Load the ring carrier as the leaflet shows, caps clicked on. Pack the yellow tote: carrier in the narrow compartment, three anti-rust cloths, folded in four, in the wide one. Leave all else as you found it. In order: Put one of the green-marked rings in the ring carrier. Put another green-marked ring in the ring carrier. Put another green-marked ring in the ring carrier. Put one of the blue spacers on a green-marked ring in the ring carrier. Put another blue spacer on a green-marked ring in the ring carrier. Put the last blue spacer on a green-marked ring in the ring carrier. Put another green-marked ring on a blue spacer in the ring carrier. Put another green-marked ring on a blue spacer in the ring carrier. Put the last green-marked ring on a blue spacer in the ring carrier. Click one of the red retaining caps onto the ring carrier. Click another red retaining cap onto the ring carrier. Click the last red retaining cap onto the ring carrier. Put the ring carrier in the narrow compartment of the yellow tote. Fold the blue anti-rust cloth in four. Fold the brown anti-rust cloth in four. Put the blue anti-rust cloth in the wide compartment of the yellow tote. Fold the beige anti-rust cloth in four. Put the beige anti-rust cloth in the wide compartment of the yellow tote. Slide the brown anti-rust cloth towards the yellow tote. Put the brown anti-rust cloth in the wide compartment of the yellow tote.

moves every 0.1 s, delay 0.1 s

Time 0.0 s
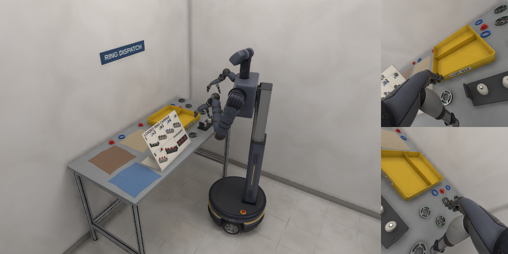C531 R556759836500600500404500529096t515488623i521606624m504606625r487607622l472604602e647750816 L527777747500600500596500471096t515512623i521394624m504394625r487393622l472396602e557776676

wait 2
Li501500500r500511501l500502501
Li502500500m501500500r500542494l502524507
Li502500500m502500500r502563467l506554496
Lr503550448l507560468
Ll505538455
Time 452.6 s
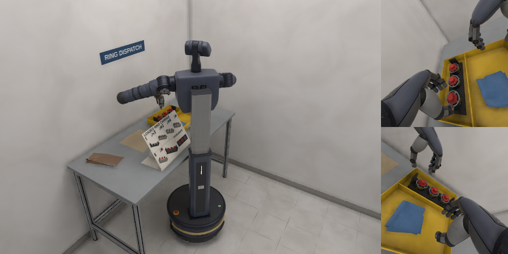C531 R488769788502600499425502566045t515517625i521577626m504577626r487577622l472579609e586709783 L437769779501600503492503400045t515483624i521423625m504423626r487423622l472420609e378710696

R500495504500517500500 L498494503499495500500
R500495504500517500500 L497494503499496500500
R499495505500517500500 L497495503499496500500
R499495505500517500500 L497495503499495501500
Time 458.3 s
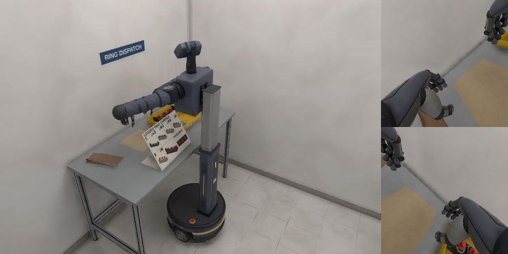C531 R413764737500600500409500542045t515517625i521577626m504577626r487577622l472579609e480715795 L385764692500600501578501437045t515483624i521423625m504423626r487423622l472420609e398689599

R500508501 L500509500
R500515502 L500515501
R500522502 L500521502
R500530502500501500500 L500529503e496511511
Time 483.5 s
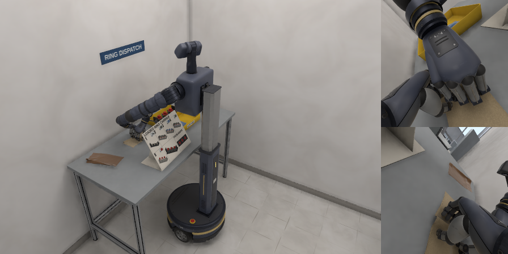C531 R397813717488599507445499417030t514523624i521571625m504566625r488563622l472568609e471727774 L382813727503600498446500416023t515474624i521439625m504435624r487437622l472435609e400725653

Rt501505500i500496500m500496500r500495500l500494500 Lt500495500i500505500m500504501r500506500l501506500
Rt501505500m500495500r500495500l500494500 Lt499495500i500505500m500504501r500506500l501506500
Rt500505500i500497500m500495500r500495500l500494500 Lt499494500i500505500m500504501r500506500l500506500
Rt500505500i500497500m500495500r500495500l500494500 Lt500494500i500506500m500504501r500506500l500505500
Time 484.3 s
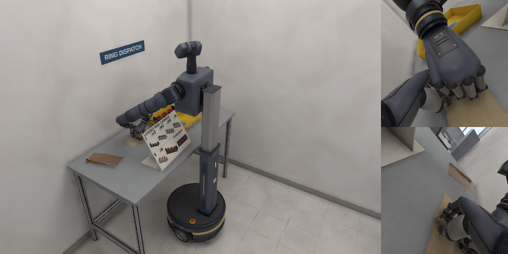C531 R397813717488599507445499417011t514533625i521563625m504555626r488551622l472553610e471727774 L382813727503600498446500416004t515467625i522449626m504446625r487451622l472449610e400724653

R501505502t501506500i500495500m500494500 Lt500489497i499505498m500502499
Rt501507500i500494500m500495500 Lt502476491i498511495m500504497
Rt500508499i500494499 Lt503465484i497518492m500507495
Rt500504499i500493500 Lt504464482i498520490m501508495
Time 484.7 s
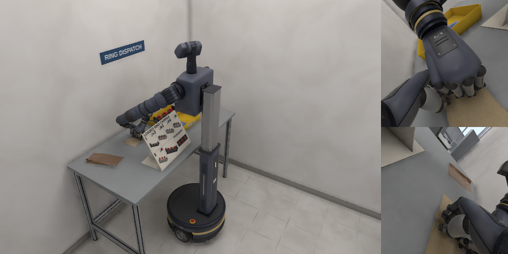C531 R396813717487599507445499417003t515536626i521558626m503550627r488548622l472549610e471727774 L382813727503600498446500416001t516464624i521449626m504448625r487454622l472451609e400724653

Ri500493499 Lm501508496
Rt502513496i500495498m501494497
Rt503528490i499489494m502491495 L499504500t504466483
Rt505539482i499483491m502488493
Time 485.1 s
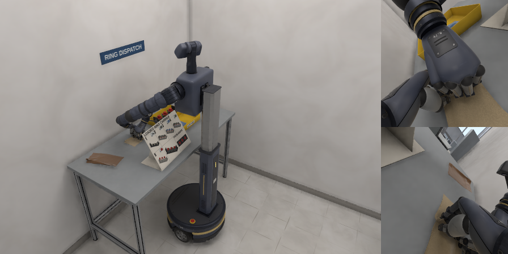C531 R396813717487599507445499417001t514536626i521554626m503550627r488547622l472549610e471727774 L382813727503600497446499416000t515462624i520448626m504448624r487454622l472451609e400724653

Rt505541480i499481491m501487493
hold
hold
R502506500m498485492
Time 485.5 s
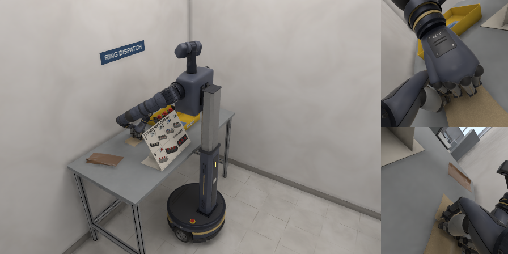C531 R396813717487599507445499417000t516539626i518554625m507552628r488548622l472549610e471727774 L382813727503600497446499416000t515462624i520448626m504448624r487454622l472451609e400724653

hold
hold
hold
hold
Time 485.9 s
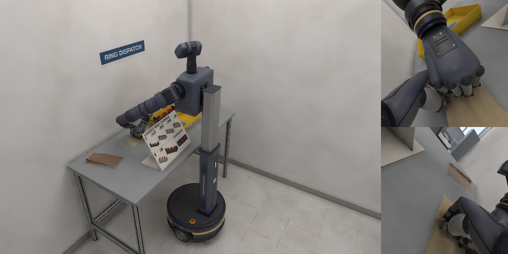C531 R396813717487599507445499417000t514539625i516555625m501551627r488547622l472549610e471727774 L382813727503600497446499416000t515462624i520448626m504448624r487454622l472451609e400724653

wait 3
R501504501 L499503500
R501503501 L499501500
R501501501 L499499500
R501498501 L499497500i499522490
R501494501 L499494499
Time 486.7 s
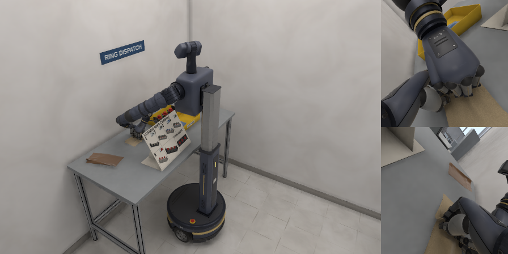C531 R396813717488599507445499417000t514540625i516555625m501550627r488547622l472549610e471727775 L382813727503600497446499416000t515462624i520448626m504448624r487454622l472451609e399724653

R501491500 L500490499
R501488499 L500487500t504466483m501509496
R501486499 L500486500
R501484500 L501485499
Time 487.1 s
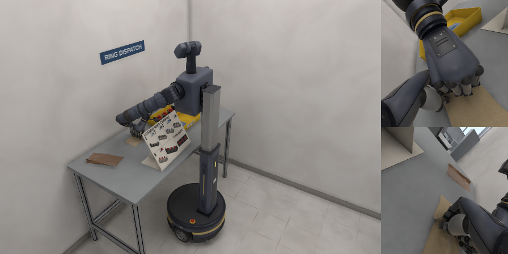C531 R397809717488599507445500417000t515540625i516555625m501550627r488548622l472549610e471725777 L382809727503600497446499416000t515462624i520448626m504448625r487454622l472451609e398722650

R501483500 L501483499
R502482498 L501481499
R502482498 L502481499
R502484499 L502484498e494489493
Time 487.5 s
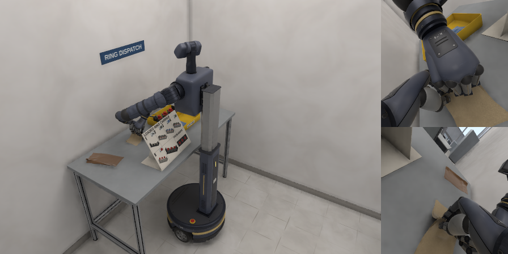C531 R397802717488599507445499417000t515540625i516555625m501550627r488548622l472549610e471722780 L382802727503600497446499416000t516462624i520448626m505448625r487454622l472451609e395718646

R501487499 L502487499e495490495
R501491499 L501491500
R501494500 L500494500
hold
